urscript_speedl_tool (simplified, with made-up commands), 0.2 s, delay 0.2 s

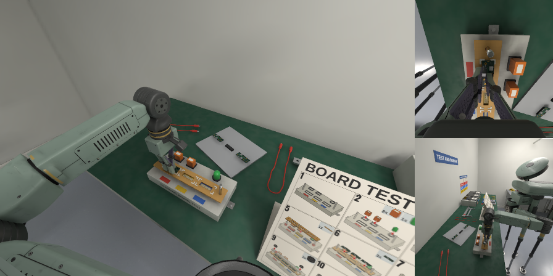R -129 452 367, 4 100 -2, 51 0 86, 6. Base. Head 23 41. Camera 535, 0 66 75, 100 0 0

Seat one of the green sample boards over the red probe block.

speedl(in_tool([0.003, 0.009, 0.001, 0.00, 0.00, 0.00]), a=5)
rq_move(254)
set_base([0.000, 0.000, 0.00])
set_head([0.00, 0.00])
